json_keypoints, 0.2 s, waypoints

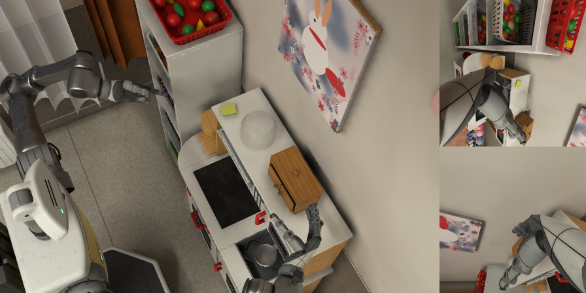R 649 -233 1211, 14 98 13, 93 -9 -35, 104, tips 9 -10 133, 25 112 135, 7 113 135, -11 113 131. L 475 319 1158, 74 -67 11, -42 -32 85, 73, tips 9 10 133, 17 -111 135, 7 -47 81, -11 -43 72. Camera 283 -576 2450, 20 43 -88, 90 -43 -1
{"right": {"points": [632.2, -350.6, 1196.1, 591.7, -227.3, 1233.2, 706.8, -238.3, 1189.3], "thumb": [8.8, -9.9, 133.1], "index": [24.9, 112.2, 134.9], "middle": [6.5, 112.7, 135.4], "ring": [-11.4, 113.1, 131.4]}, "left": {"points": [387.2, 399.7, 1144.0, 455.8, 304.5, 1196.8, 495.0, 334.4, 1118.2], "thumb": [8.7, 10.2, 133.0], "index": [16.7, -110.7, 134.8], "middle": [6.6, -47.1, 80.6], "ring": [-11.1, -42.9, 71.5]}}

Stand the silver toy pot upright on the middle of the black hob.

{"right": {"points": [632.0, -350.8, 1195.9, 591.4, -227.5, 1233.1, 706.6, -238.4, 1189.3]}, "left": {"points": [386.8, 376.8, 1123.8, 457.1, 286.7, 1183.0, 481.3, 294.7, 1093.8], "thumb": [8.8, 9.9, 133.1], "index": [16.6, -112.5, 134.8], "middle": [6.4, -46.9, 80.8], "ring": [-11.0, -42.9, 72.3]}}
